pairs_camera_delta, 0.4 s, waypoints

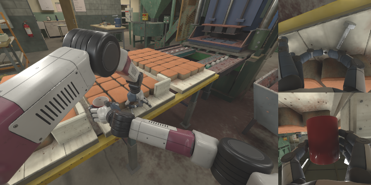R -183 75 578, -55 -12 82, -80 33 -49, 71, tips 0 -47 145, 23 40 147, 0 42 147, -23 41 147. L -21 92 744, 0 71 70, -96 20 -20, 10, tips 0 17 128, 23 -92 138, 0 -10 130, -23 -88 141. Camera 1284, 0 -82 -57

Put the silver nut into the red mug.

R: position x=-1 y=-1 z=-1 rotation rx=+0.1 ry=+0.0 rz=+0.0 grip=-14 thumb thumb_x=+0 thumb_y=+33 thumb_z=-6 index index_x=+0 index_y=-18 index_z=-2 middle middle_x=+0 middle_y=-18 middle_z=-2 ring ring_x=+0 ring_y=-18 ring_z=-2 | L: position x=-18 y=-43 z=-45 rotation rx=+0.0 ry=-0.8 rz=+0.4 grip=-10 thumb thumb_x=+0 thumb_y=-6 thumb_z=-2 index index_x=+0 index_y=+10 index_z=+6 middle middle_x=+0 middle_y=+9 middle_z=-4 ring ring_x=+0 ring_y=+0 ring_z=+0
